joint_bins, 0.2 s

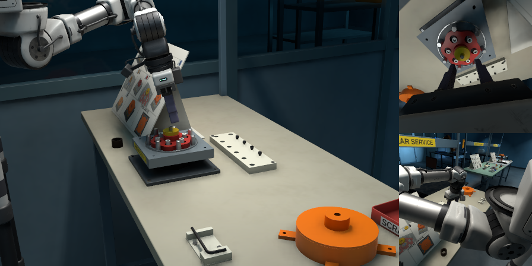R joints -32 103 86 135 -90 -84 93, 555 -212 138, 20 -5 -98, 29 96 1, 45. Torso joints 675. Base. Camera 176 -1305 490, 36 87 -33, 92 -39 -3

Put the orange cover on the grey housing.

131 124 126 105 103 119 150 105 128 128 128 128
